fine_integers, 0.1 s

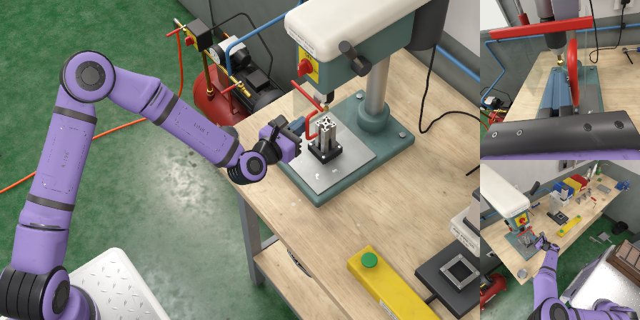R 242 -798 1126, 17 -98 -10, -98 -17 2, 0. Camera -591 -168 2462, 51 -28 -81, -57 -82 -9
24227,-79754,112621,14216,-11749,12658,0

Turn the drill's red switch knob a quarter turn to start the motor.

25051,-77582,115177,13996,-11774,12600,2000
